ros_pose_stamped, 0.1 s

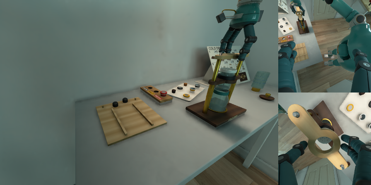R 577 -417 1011, -1 0 -100, 96 -27 -1, 78, tips 0 -49 146, 12 45 147, -12 46 147. L 380 85 1381, -16 -67 -72, -98 5 17, 126, tips 0 75 145, 12 -74 147, -12 -74 147. Base. Head -9 24. Camera 199 -14 1052, 90 -14 -41, -15 -99 0
right_pose: {position: {x: 0.5772, y: -0.4171, z: 1.0105}, orientation: {x: -0.796, y: -0.606, z: 0.003, w: 0.005}}
right_gripper: {position: 0.0775}
right_thumb: {thumb_x: 0.0000, thumb_y: -0.0490, thumb_z: 0.1456}
right_index: {index_x: 0.0115, index_y: 0.0453, index_z: 0.1472}
right_middle: {middle_x: -0.0115, middle_y: 0.0459, middle_z: 0.1470}
left_pose: {position: {x: 0.3798, y: 0.0851, z: 1.3812}, orientation: {x: 0.660, y: -0.652, z: 0.195, w: 0.319}}
left_gripper: {position: 0.1261}
left_thumb: {thumb_x: 0.0000, thumb_y: 0.0751, thumb_z: 0.1454}
left_index: {index_x: 0.0115, index_y: -0.0741, index_z: 0.1465}
left_middle: {middle_x: -0.0115, middle_y: -0.0741, middle_z: 0.1465}
base: {forward: 0.0000, left: 0.0000, turn_left: 0.000}
head: {pan: -0.150, tilt: 0.420}

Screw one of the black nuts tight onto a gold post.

right_pose: {position: {x: 0.5773, y: -0.4172, z: 1.0108}, orientation: {x: -0.796, y: -0.606, z: 0.003, w: 0.005}}
right_gripper: {position: 0.0825}
right_thumb: {thumb_x: 0.0000, thumb_y: -0.0505, thumb_z: 0.1456}
right_index: {index_x: 0.0115, index_y: 0.0494, index_z: 0.1470}
right_middle: {middle_x: -0.0115, middle_y: 0.0493, middle_z: 0.1468}
left_pose: {position: {x: 0.3797, y: 0.0852, z: 1.3814}, orientation: {x: 0.660, y: -0.652, z: 0.195, w: 0.319}}
base: {forward: -0.0001, left: 0.0000, turn_left: 0.000}
